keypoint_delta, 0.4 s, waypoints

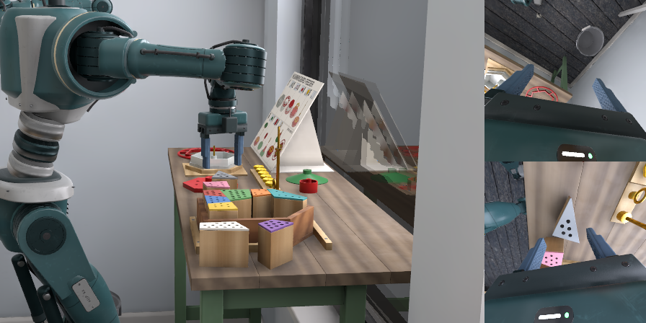R -43 355 1739, 0 100 0, 86 0 50, 76. L -427 200 2281, 0 100 0, -50 0 87, 110. Base. Camera 1305, 0 20 98, 100 -1 0

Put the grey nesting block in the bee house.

R498531500 B500500500
